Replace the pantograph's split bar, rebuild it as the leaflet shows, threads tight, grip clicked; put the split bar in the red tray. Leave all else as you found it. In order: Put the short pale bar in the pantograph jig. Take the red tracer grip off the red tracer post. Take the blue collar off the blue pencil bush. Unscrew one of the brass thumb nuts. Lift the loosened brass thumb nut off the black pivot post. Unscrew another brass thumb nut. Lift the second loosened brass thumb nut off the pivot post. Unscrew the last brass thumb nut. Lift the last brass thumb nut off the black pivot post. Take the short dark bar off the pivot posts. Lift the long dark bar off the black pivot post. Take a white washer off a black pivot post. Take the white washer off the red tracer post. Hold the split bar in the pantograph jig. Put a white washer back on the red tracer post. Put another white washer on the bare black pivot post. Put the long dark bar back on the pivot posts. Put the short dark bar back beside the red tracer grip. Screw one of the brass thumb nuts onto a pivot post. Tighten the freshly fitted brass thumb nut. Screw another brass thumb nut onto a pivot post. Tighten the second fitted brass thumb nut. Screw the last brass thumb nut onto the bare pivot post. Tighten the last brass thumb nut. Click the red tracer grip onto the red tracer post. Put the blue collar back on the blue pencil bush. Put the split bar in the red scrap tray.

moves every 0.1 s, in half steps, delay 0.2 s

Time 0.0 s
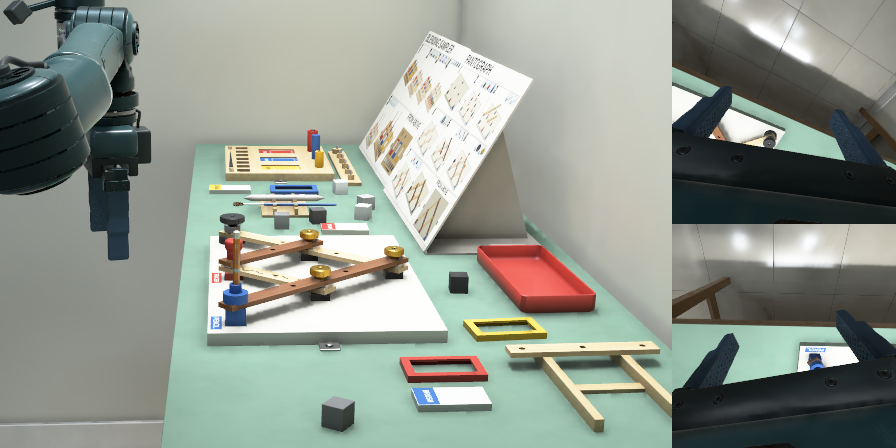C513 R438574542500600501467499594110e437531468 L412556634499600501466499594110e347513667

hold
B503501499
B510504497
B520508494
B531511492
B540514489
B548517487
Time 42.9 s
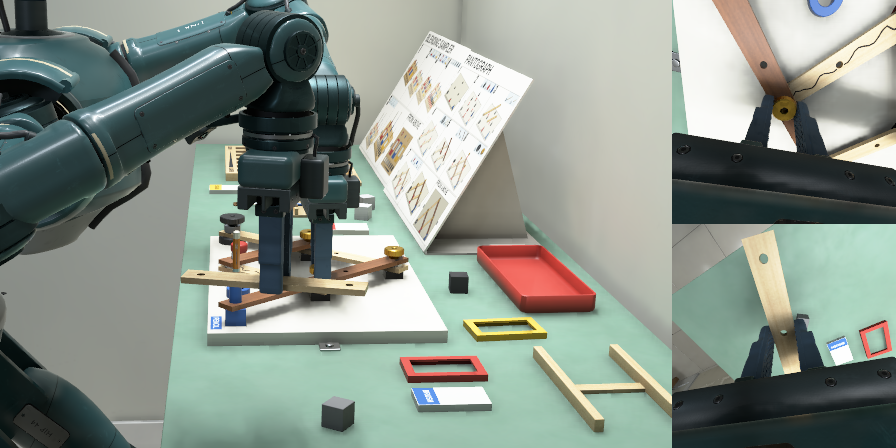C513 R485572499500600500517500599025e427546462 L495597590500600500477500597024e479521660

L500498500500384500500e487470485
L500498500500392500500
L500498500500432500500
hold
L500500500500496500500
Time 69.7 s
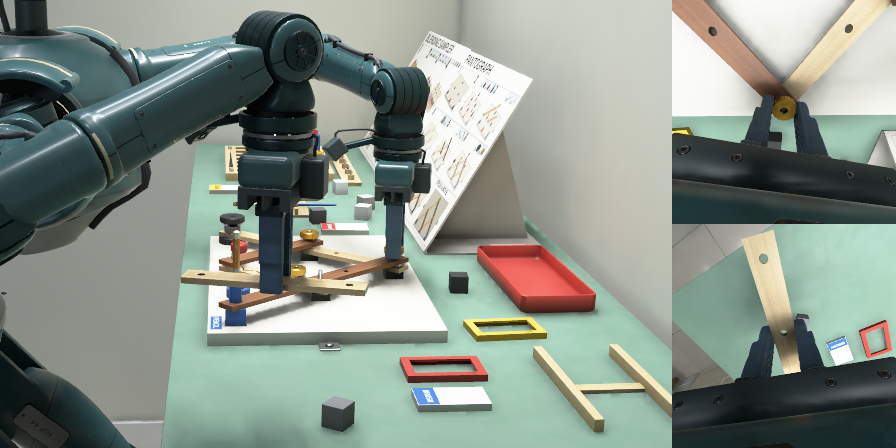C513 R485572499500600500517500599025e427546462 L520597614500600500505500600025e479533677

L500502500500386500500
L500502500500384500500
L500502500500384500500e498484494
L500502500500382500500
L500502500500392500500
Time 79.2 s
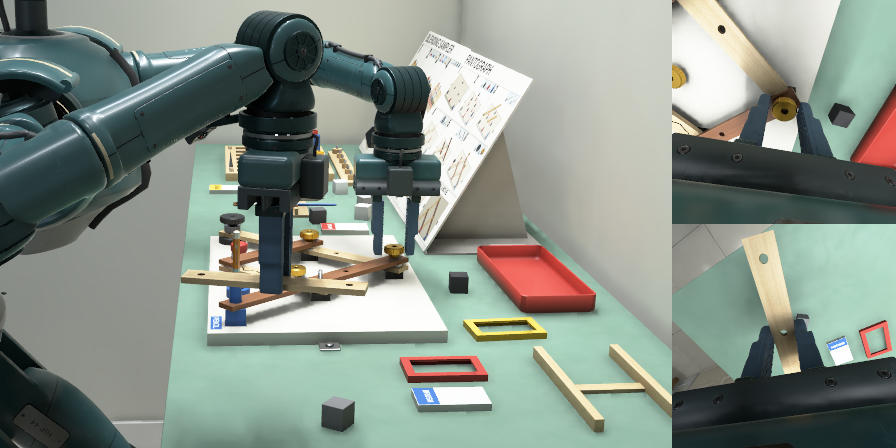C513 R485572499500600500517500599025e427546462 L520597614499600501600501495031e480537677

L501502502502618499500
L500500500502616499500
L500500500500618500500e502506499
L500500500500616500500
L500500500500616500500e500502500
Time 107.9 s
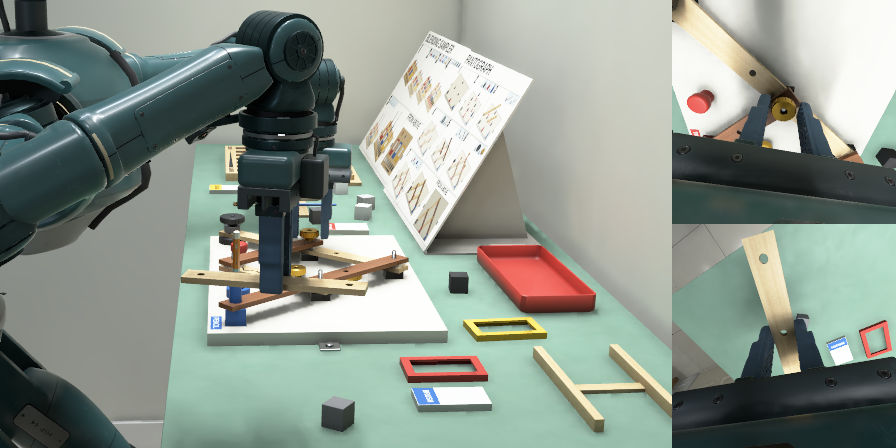C513 R485572499500600500517500599025e428547462 L491597634499600501599501483031e465542704

L500500500500618500500
L500500500500618500500
L500500500500616500500e502504499
L500500500500618500500
L500500500499618498500
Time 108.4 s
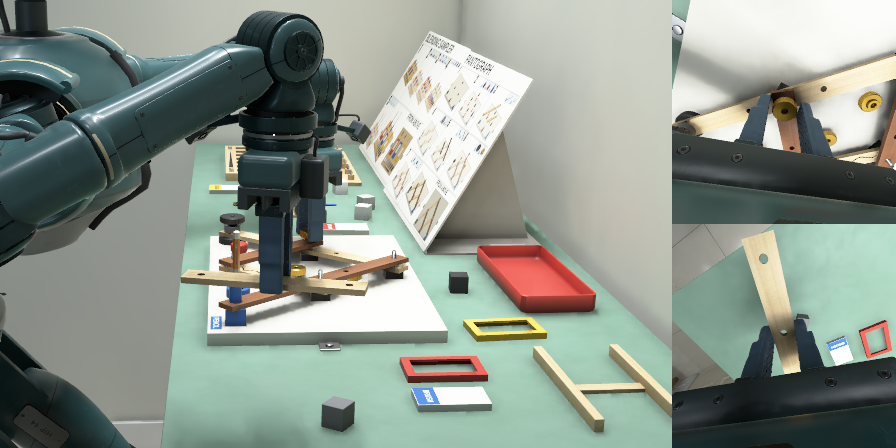C513 R485572499500600500517500599025e428547462 L491596634499600501530501405031e465544704

L500500500499618498500e498500501
L500500500500616500500
L500500500500608500500
L500500500500568500500
L500500500500526500500
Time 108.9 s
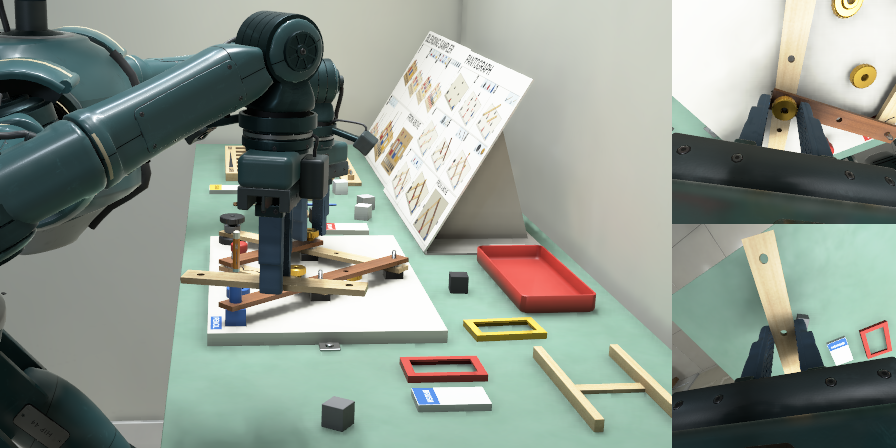C513 R485572499500600500517500599025e427546462 L491597634499600501429500429031e465545704

hold
hold
L500500500500450500489
L500500500500402500500e498490501
L500500500500384500500
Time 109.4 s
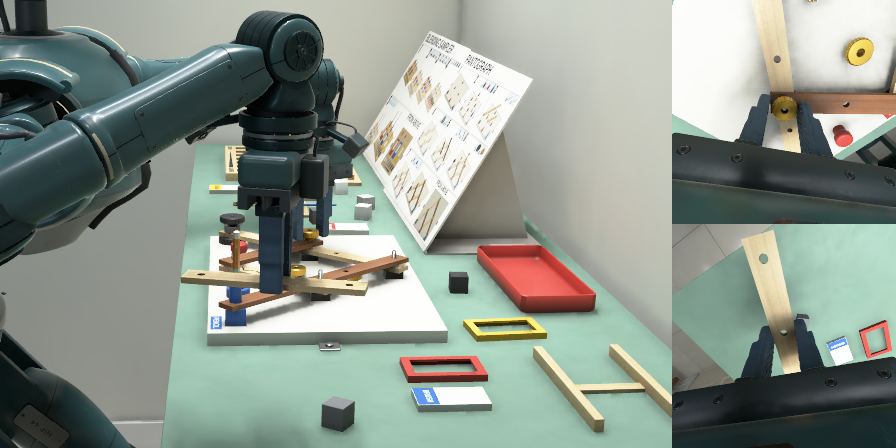C513 R485572499500600500517500599025e427546462 L491597634500600501419500442031e465546704

L500500500500384500500
L500500500500384500500
L500500500500382500495
L500500500500382500500e498490501
L501500502500382500500
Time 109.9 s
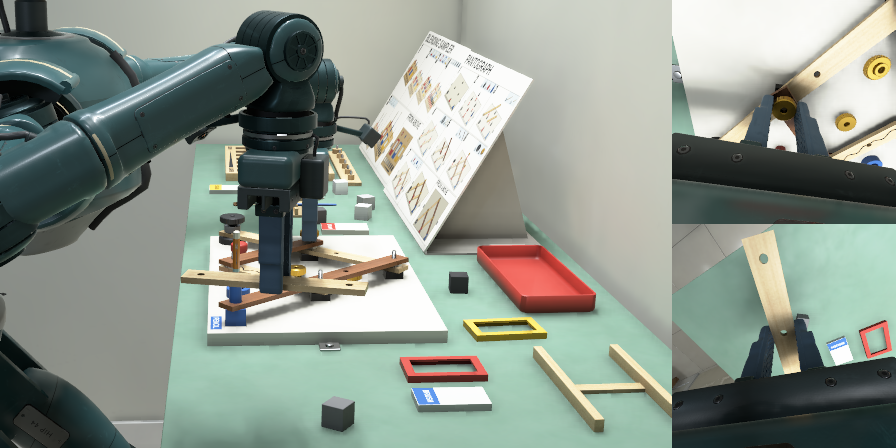C513 R485572499500600500517500599025e428547462 L491597634500600500513500401025e465544704

L501500502500382500500
L501500502501382502500
L501500502501384502500e500494500
L501500502502384499500
L501500502502384499500
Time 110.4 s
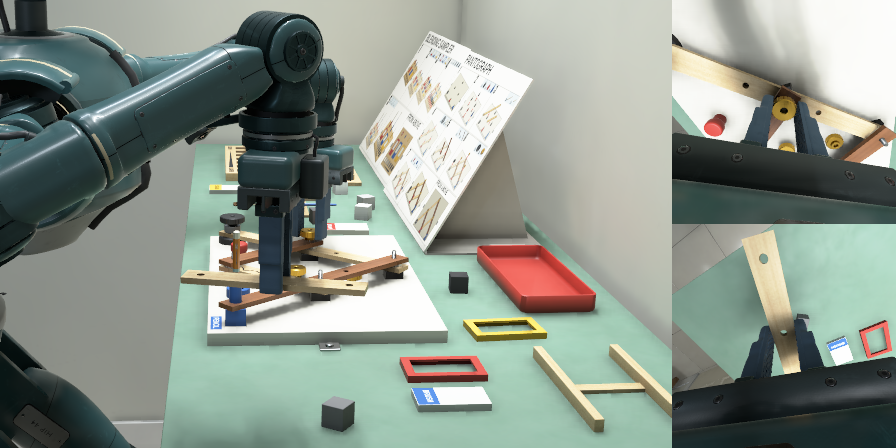C513 R485572499500600500517500599025e428547462 L491597634499600500595501467025e465543704

L501500502500382500500e499488498
L501500502500382500500
L500500500502382499500
L498500501502382499500
L500500503500382500500
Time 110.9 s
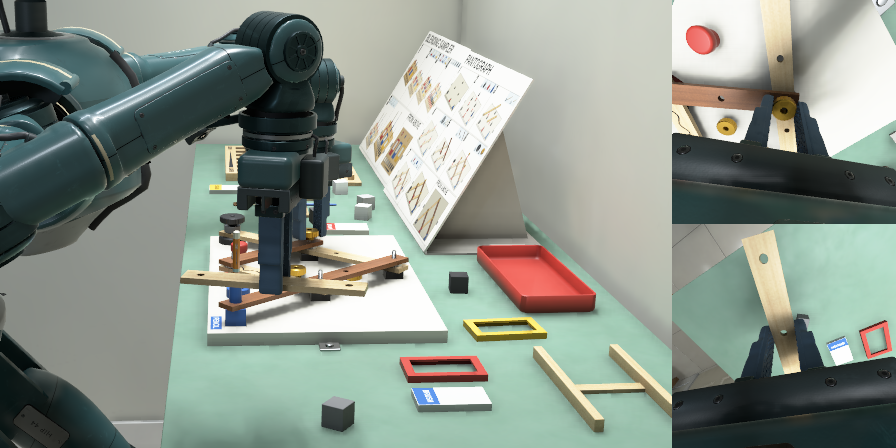C513 R485572499500600500517500599025e428547462 L491596634499600500572500569025e464541704

L501500502500384500500e498490501
L500502500501382502500
L500502500501380502500
L498502501500382500500
L498502501500382500500e499490498
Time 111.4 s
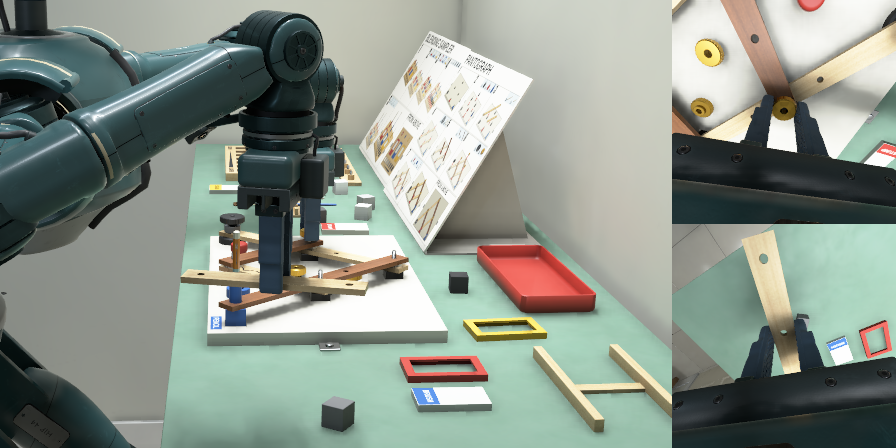C513 R485572499500600500517500599025e428546462 L491596634499600501472499596025e464540704

L500502500500384500500
L500502500501382502500
L500502500500390500500
L500502500500432500500e500494497
L500502500500476500500
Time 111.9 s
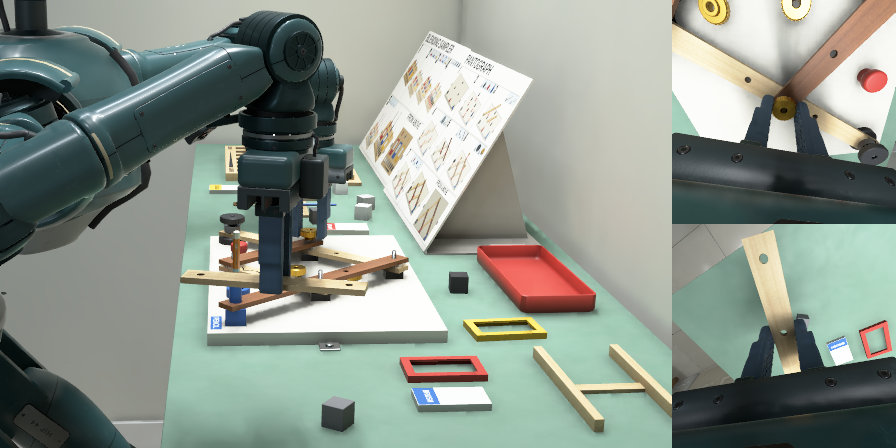C513 R485572499500600500517500599025e427546462 L491596634499600501402499518025e464538704

hold
hold
L500502500500550500510
L500502500500598500507
L500500500500618500500e502506499
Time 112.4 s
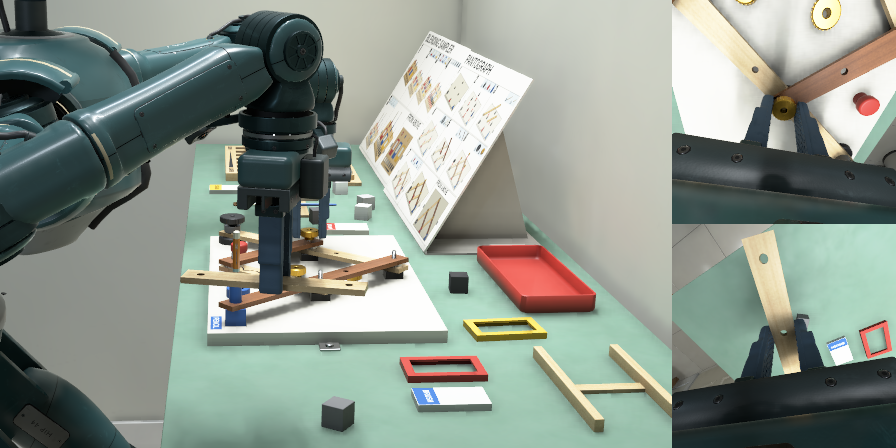C513 R485572499500600500517500599025e427546462 L491596634500600501400500502025e464537704

L500500500500618500500
L500500500500616500500
L500500500500616500500e500500500
L500500500500618500500
L500500500500618500500
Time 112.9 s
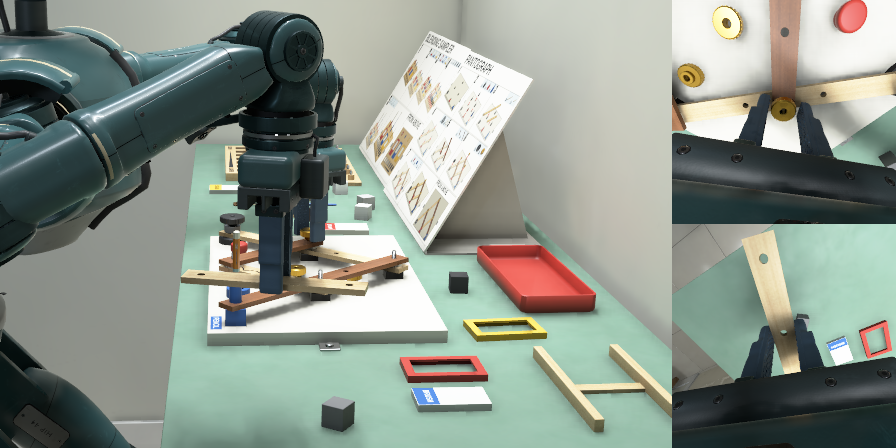C513 R485572499500600500517500599025e428546462 L491597634500600501455499589032e464540704

L500500500500618500500
L500500500500618500500
L500500500500618500500e500502500
L500500500500618500500
L500500500500616500500
